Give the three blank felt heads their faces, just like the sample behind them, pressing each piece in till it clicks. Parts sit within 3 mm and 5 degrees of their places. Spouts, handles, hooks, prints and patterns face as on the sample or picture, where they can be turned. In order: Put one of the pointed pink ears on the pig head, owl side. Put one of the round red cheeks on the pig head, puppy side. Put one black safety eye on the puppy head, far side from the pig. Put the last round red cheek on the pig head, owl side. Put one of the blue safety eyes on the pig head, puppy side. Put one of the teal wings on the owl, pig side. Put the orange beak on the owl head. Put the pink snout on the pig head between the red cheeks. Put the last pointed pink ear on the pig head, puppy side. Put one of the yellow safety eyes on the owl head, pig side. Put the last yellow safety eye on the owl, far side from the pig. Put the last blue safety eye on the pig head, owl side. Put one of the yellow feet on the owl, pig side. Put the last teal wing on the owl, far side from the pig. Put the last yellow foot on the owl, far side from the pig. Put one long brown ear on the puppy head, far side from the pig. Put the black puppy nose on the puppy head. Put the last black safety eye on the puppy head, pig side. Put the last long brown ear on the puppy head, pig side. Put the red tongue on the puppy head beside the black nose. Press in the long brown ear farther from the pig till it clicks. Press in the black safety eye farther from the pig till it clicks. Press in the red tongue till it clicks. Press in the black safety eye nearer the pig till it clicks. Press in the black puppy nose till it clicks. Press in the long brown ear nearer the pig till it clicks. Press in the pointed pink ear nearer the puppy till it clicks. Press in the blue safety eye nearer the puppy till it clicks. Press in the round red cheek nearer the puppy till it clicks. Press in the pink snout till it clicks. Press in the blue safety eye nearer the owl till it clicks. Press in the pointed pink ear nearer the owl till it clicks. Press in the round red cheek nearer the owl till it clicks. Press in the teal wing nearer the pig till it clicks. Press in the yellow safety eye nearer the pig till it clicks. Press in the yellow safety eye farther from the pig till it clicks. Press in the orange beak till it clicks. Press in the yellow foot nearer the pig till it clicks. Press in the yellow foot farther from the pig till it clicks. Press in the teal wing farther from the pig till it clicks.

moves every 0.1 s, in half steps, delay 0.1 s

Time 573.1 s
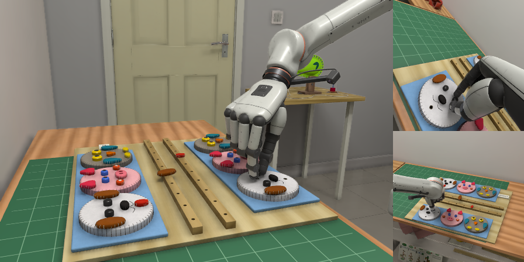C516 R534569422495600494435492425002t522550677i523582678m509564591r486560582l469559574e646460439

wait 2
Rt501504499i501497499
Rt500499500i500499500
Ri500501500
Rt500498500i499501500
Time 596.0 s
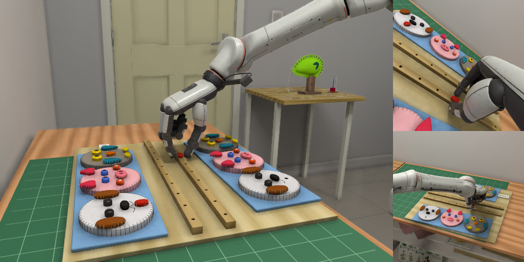C516 R491573461492600498405492468006t521546677i522586678m509562606r486557594l469555585e617473450

Rt500506500i500496500
R502498500t500501500i500495500
Rt500504498i500497499m500500499l501500499
Rt501508497i501495498m500500495r500500496l501501496
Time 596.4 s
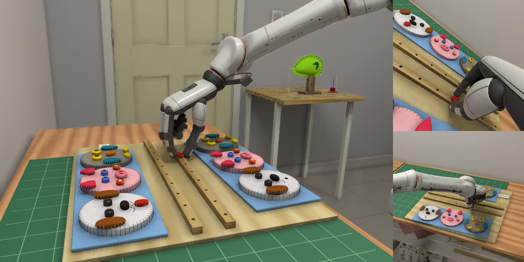C516 R491573461492600498405492468002t521549677i522583679m509562606r486557594l469555585e617473450

R502498500
R502492500t500508498i501494498m500500495r500500496l501501496
R502482500m500500495r500500496l501501496
R502470500r500500496
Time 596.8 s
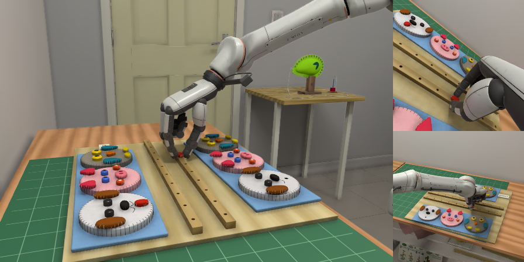C516 R491572461492600498405492468000t521551676i523582678m509562600r486557589l470556580e618473450

R504462497m500500496r500501496l500501497
R515460491500494500500m500500496r500501496l500501497
R528464483500484500500
R537476479500474500500t501506499m500500496r499501497l500501497
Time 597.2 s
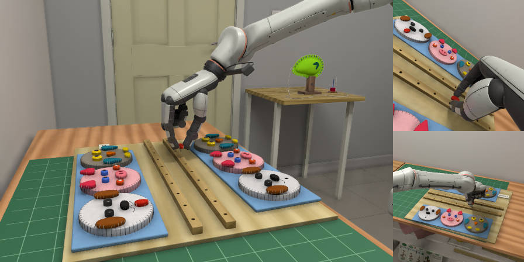C516 R493564459492600498407491465000t521552676i523582678m509563595r486558584l470558576e621470449

R541488477500466500500
R544496474500464498500
R549500469498462498500m500501499r500502499
R549500469498462498500
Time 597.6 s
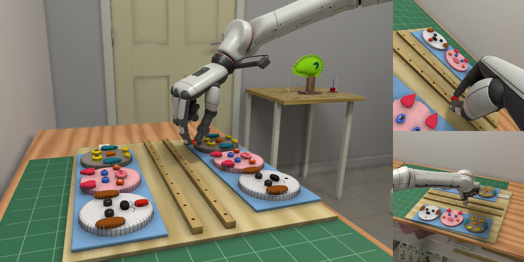C516 R502562454492600497418492443000t521551677i523582678m509563592r486558582l469559574e624469449

R549498469498462498500
R551498469500462498500
R551500469500462498500
R549500469497462496500
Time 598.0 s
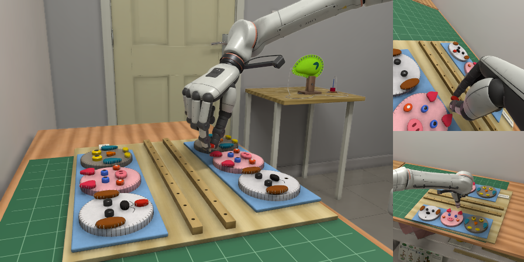C516 R513562447493600495438491422000t521551677i523582678m509564592r486560581l469559574e626468448

R549500469497462496500
R549500469499464496500
R549500467499464496500
R549500467500462498500
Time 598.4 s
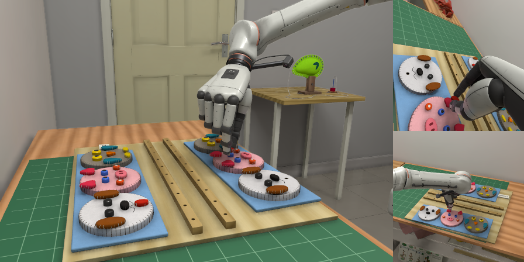C516 R523562440495600493462492408000t521551677i523582678m509564592r486560581l469559574e627467447

R549500469500462498500
R551500469499462496500
R551500467499460496500
R549500467499460496500
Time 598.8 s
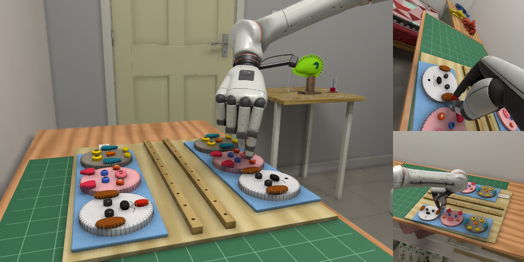C516 R533562434497600492486492401000t521551677i523582678m509564592r486560581l469559574e628467446

R549500467499462496500
R547502469499464496500
R542502472499464496500
R533502478499470496500
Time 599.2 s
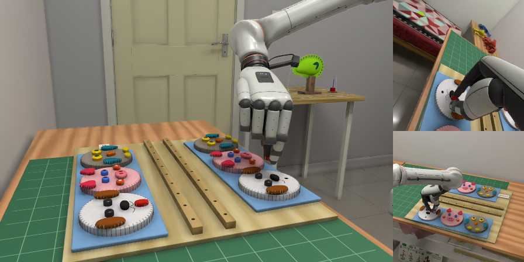C516 R544562426500600492518492402000t521551677i523582678m509564592r486560581l469559574e628466443

R526506483500476498500t502507498
R520510488500486498500
R517512491
R509508494
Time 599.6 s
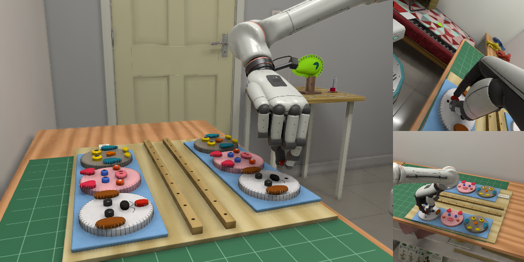C516 R549563423502600492532492406000t522552677i523582678m509564592r486560581l469559574e627467442

R504502497
hold
hold
R500506502498498500500
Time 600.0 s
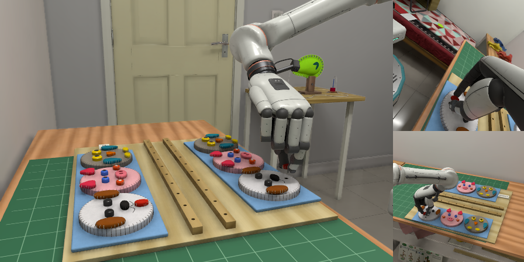C516 R550565422503600492532491406001t522551677i523583678m509564592r486560581l469559574e628466442

R500514502
R500514500
R502510500
R502508500
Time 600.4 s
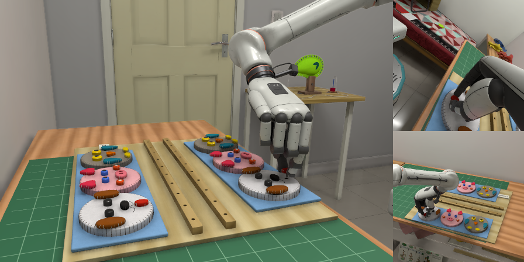C516 R550568422503600491533491406001t522551677i523583678m509564592r486560581l469559574e626467442

R502506500
hold
R502500500
hold
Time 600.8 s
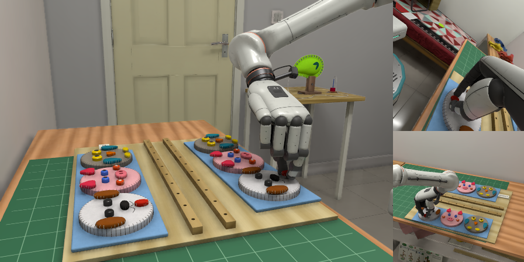C516 R550568422503600491533491406001t522551677i523583678m509564592r486560581l469559574e626467442

hold
Rt500504499i500497499
Rt500499500i500499500
Ri500501500
Rt500498500i500502500
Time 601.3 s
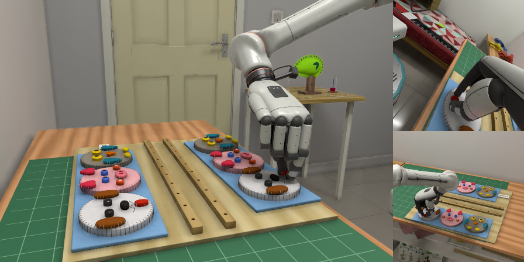C516 R550568422503600491533491406003t522549677i522584678m509564592r486560581l469559574e626467442

Rt500498500i500502500
Rt500497500i499503500
hold
Ri500501500
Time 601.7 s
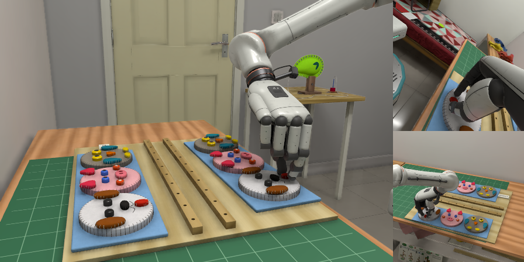C516 R550568422503600491533491406006t522548677i522586678m509564592r486560581l469559574e626467442

Rt500498500i500499500
Rt501498500i500499500
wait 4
R500500502r501500500l499500500
hold
hold
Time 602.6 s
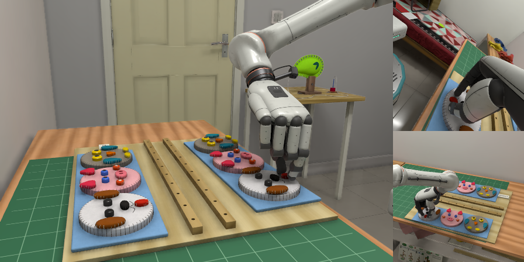C516 R550568422503600491533491406007t523546677i522586678m509564592r486560581l469559574e626467442

Rr499500500l501500500
Rt500500501l501500500
R502498500
R502486498
R499474494500502500500t499499500
R496470489500510500500m500500503r500498503l500499502
R493478485502520498500t499500499r500496505l502496504
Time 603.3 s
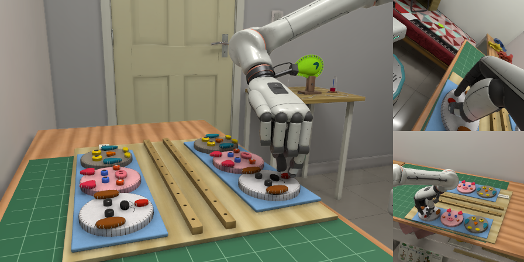C516 R550565421503600491531491405008t522546677i522586678m509564592r486560582l469559574e628466441

R496488489502530498500m500497507r500498509l502496505
R497494492500534498500m500499505l501499507
R497494492498536498500i500501500r500501505
R497496492500536498500m500500503r500500503l500501504
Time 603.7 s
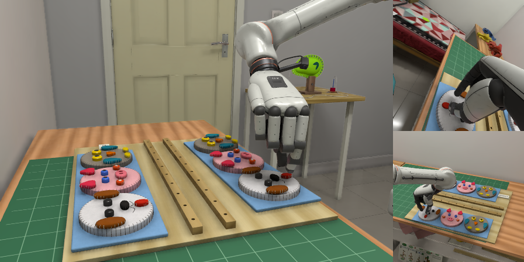C516 R548563419503600492512491401006t522546677i522586678m509561598r486557590l470555580e631465441

R499496492500536500500m499500503r500500503l500500503
R498496490500536500500m499500503
R496496490500536500500m500500503
R496498490498536500500m500500503
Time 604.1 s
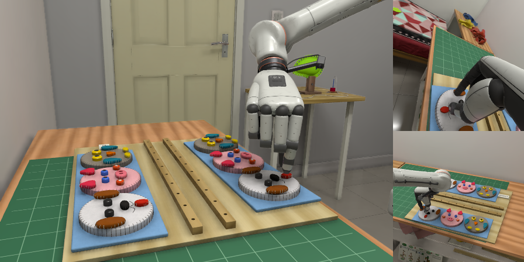C516 R547562417503600491481492402007t522546677i522587678m509562601r486557594l469555584e641462440

R496498490498534500500m500500503
R496498489500534498500m500500503
R498498488500536498500
R496498489498536500500
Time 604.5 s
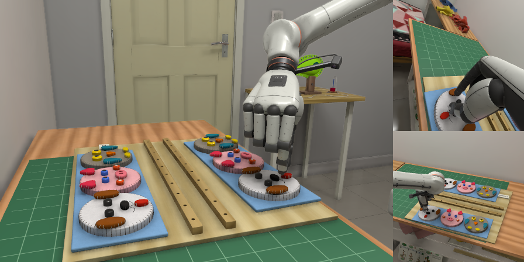C516 R546562414503599490456492411007t522546677i522587678m509561605r486557594l469555585e648460438

R496498489498536500500
R496498490498536500500
R498498490500534500500
R498498490500534500500
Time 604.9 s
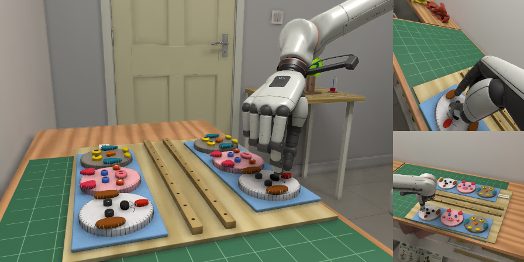C516 R545562412501599488433492426007t522546677i522587678m509561606r486557594l469555585e656459437

R499500492498534500500
R499498492498536500500
R499498492498536500500
R499500492498532500500
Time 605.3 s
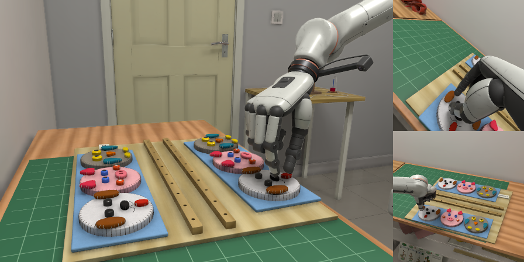C516 R544562410499599487415492447007t522546677i522587678m509561606r486557594l469555585e664459436

R499500494498528500500
R497498494500522500500
R496500490500512500500
R494502487
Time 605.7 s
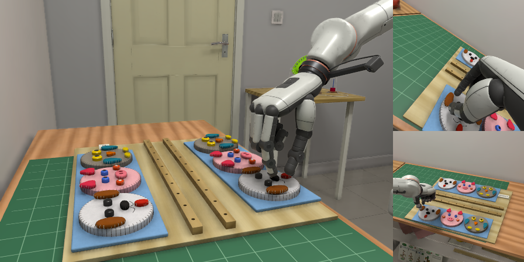C516 R543563408497599486407492465007t522546677i522587678m509561606r486557594l469555585e667459436

R496502489
hold
hold
hold
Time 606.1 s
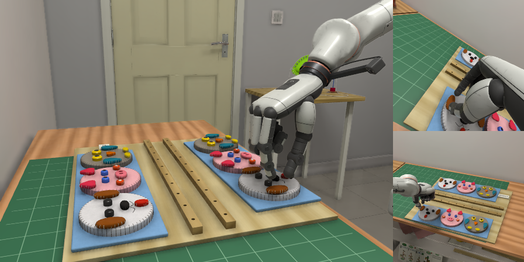C516 R542563406496599486407492465007t522546677i522587678m509561606r486557594l469555585e667459436

Rt506502500i499505501m500500501
Rt538519495i499530502m499502521r500499507l501500502
Rt564543478i503576489m496543565r497513549l499501523
Rt564566456i510595470m493618562r491572576l489531557
Rt530576440i510578464m494643521r489633546l476590552
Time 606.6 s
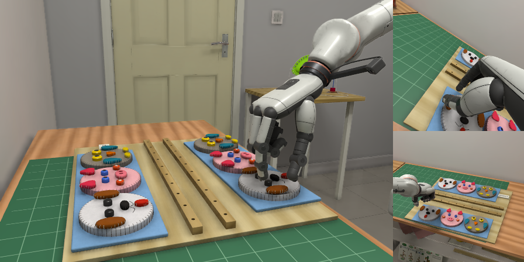C516 R542563406496599486407492465008t559563672i521620680m508565633r486555607l470554590e667459436

Rt497562447i512539475m501608480r491634495l473610516
Rt486535469i508513489m504544475r498581468l481587480
Rt490511492i503498503m504509493r500525481l495536479
Rt498490509i493472522m500469519r501493506l499508493
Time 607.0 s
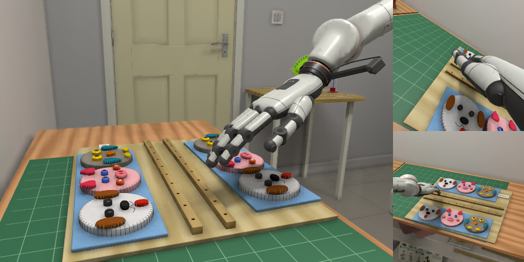C516 R542563406496599486407492465038t585644606i536697645m506710653r475702642l442668627e667459436

Rt492469519i487426537m499401521r503436530l503471519
Rt476450517i489389528m502362474r508374505l516413516
Rt458438502i495408511m504390435r510373451l524390475
Rt457448490m504450435r507420428l520418446
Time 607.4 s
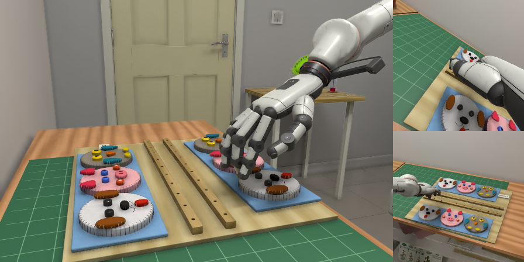C516 R542563406496599486407492465000t574617625i523628682m504611672r478636670l448636645e667459436

Rt471466489i501484497r503477449l513469449
Rt486485494i500494499m500499490r501497484
Rt495495498i501492498r500500492l502499492
R500504502t498498499i501493498l500501494
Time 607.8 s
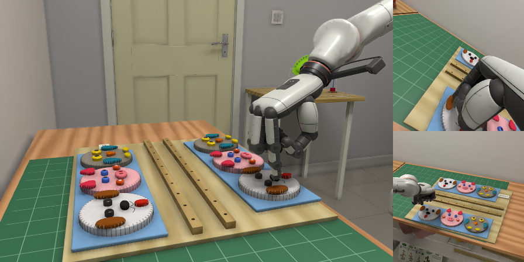C516 R542563406496599486407492465000t531564615i523574679m509562606r486556599l468554590e667459436

R500510502
R500516502
R500518502500502500500i500499500
R502518502
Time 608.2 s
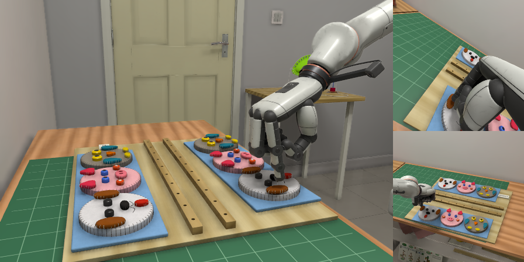C516 R542566407497599486407492465000t530563614i524569677m509562605r486557594l468555585e665459436

R504520499
R504522501
R507528503
R509534503
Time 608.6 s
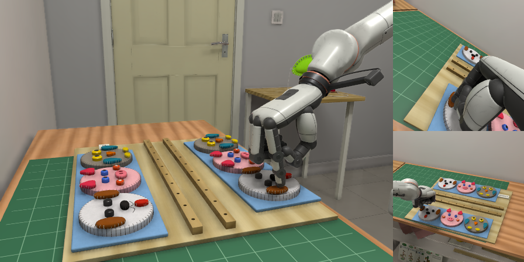C516 R542568407496599486406491466000t530563614i525565676m509562605r486557594l468555585e664459436

R509540503i499504501
R509542503
R511542502503498495500
Ri499505502
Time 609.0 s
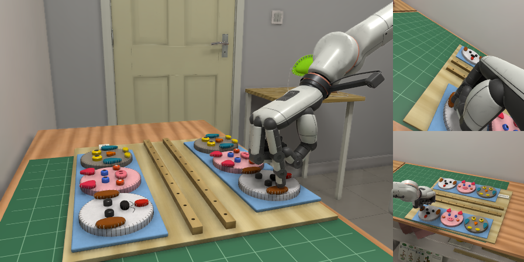C516 R542569407494599485407489466000t530562614i525564675m509562605r486557594l468555585e664459436

Ri499504501
Ri499506502
R509536503
R506524501
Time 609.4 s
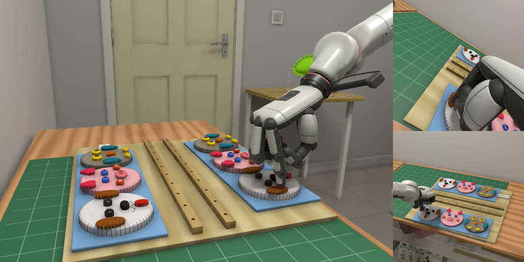C516 R543568407494599485407489466000t530562614i525565676m509562605r486557594l468555585e664459436

R502510500i499507502
R500494500i499507502
R495482509i499508502
R488476526i499505502
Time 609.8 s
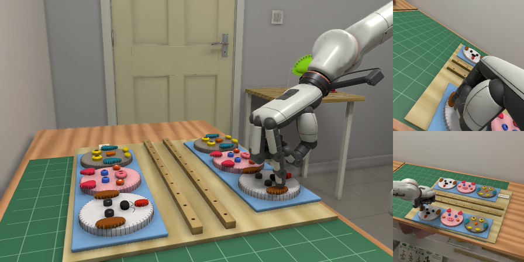C516 R542567408496599486407492465000t530562614i525568677m509562605r486557594l468555585e665459436

R486484537i499502501
R487498533i500499500
R492510524
R498518511
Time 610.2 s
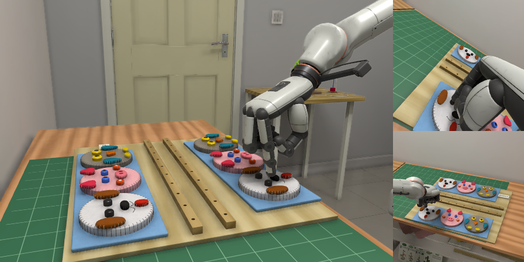C516 R540566414497599486407492465000t530563614i524568677m509562605r486557594l468555585e662459436

R503524504
R506528501
R509532503
R509540503i500501500
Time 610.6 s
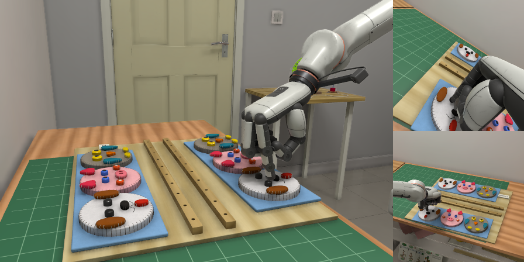C516 R539568415495599485407490466000t530563614i525566676m509562605r486557594l468555585e661458436

R511544502
Ri500501500
Ri499500500
Ri499501501
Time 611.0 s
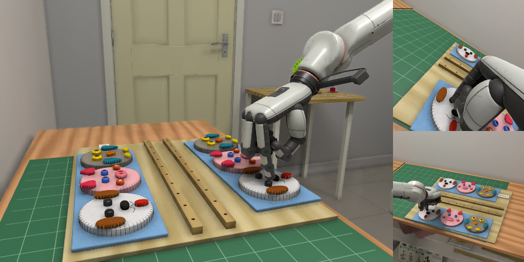C516 R539568415494599485407489466000t530563614i525566676m509562605r486557594l468555585e661459436

hold
R511538502i500501500
R506526501i499504501
R504510499i499504501
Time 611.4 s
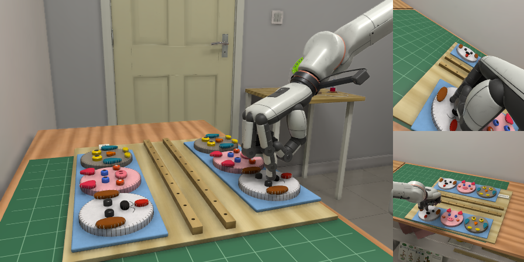C516 R540568415495599485407490466000t530562614i525566676m509562605r486557594l468555585e662459436

R502494500
R507484507i499505502
R521478519i499504501
R540484532i499503501
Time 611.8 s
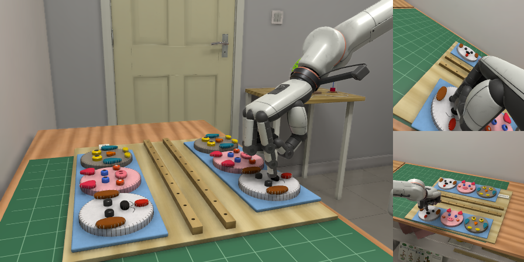C516 R542566416496599486407492465000t530562614i524568677m509562605r486557594l468555585e665459436

R550494540i500501500
R545502535
R530508523i500501500
R517514513
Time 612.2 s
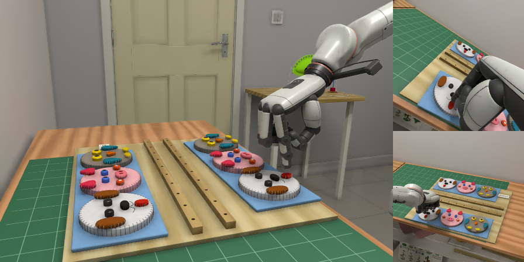C516 R551565423496599486407491466000t530562614i525565676m509562605r486557594l468555585e673459434

R507520505
R502524502
R504528501
R507530503i499503501
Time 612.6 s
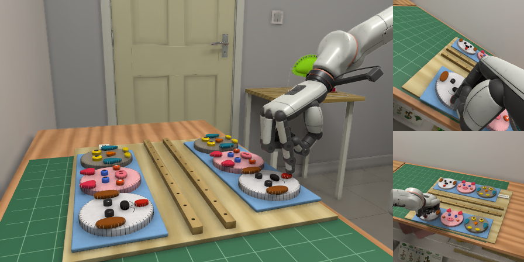C516 R552569424496599486407491466000t530562614i525564675m509562605r486557594l468555585e672459434

R507538503
R509542503
hold
Ri499504502
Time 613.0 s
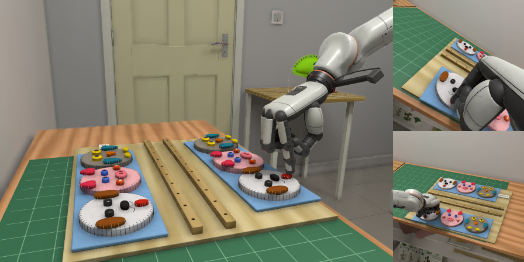C516 R552569424494599485407490466000t530562614i525564675m509562605r486557594l468555585e672459434

Ri499505502
Ri499506502
R509538503i499507502
R507526503
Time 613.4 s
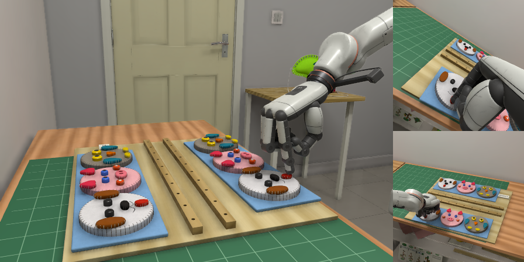C516 R552568424495599485407490466000t530563614i525565676m509562605r486557594l468555585e672459434

R502512502i498508502
R500496500i498508503
R488484500i498510503
R469478499i499502501
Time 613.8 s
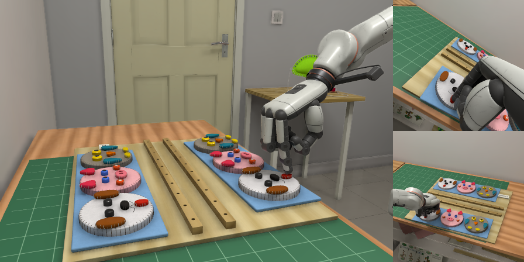C516 R551567424496599486407492465000t530563614i523574679m509562605r486557594l468555585e672459434

R453484498
R439494498i501496499
R443500500i501494498
R458506501
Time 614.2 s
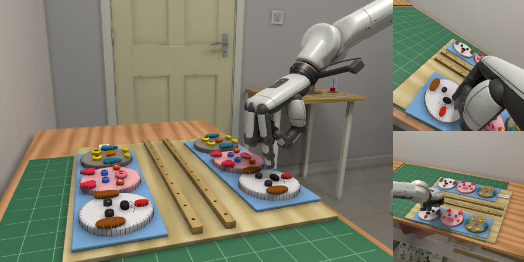C516 R539565424497599486407493465000t530563614i524571678m509562605r486557594l468555585e661459436

R480512499
R494516501
R502520502
R504526501i500498499
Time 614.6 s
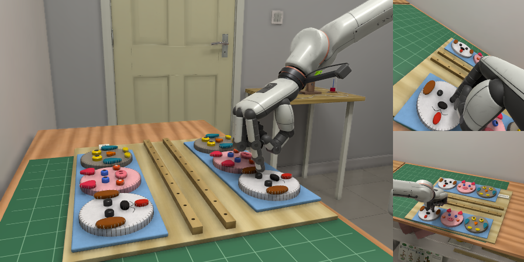C516 R536568424497599486407492465000t530563614i525567676m509562605r486557594l468555585e657459437

R509532503i500498499
R511540502i500499500
R513544504i500500501
Ri500499500
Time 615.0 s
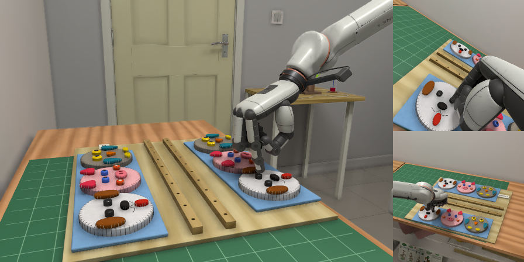C516 R536568424494599485407489466000t530563614i525565676m509562605r486557594l468555585e657459437

R513544502i499504501
hold
hold
R506530501i499505502
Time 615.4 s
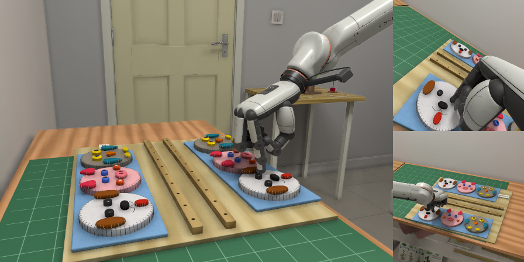C516 R536568424494599485407489466000t530562614i525565676m509562605r486557594l468555585e657459437

R504516501i499503501
R502500500i499505502
R504486499
R521480494i499504501
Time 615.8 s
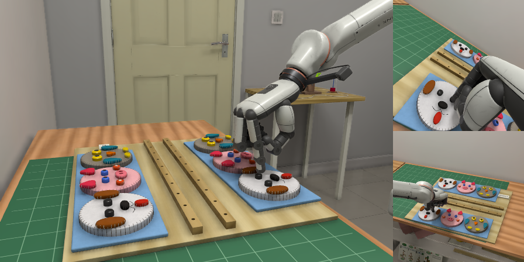C516 R537567424496599486407492465000t530563614i524569677m509562605r486557594l468555585e658459437

R539484489i500499500
R539496489
R529506491
R515514495i500499500
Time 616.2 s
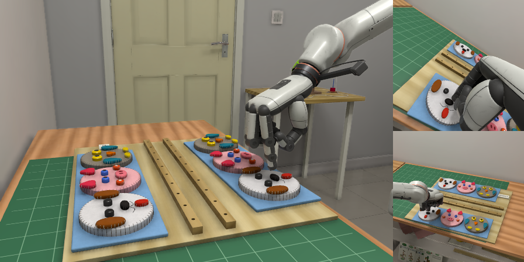C516 R544566422496599486407491466000t530563614i524569677m509562605r486557594l468555585e666459436

R508520501i500499500
R504526501
R505528503
R509538503
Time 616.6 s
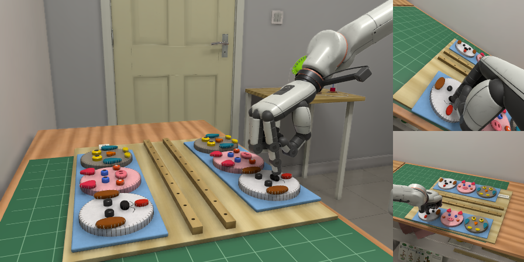C516 R545568421495599486407491466000t530563614i525567677m509562605r486557594l468555585e666459436

R511544502
R511544502
Ri500502501
R511544502
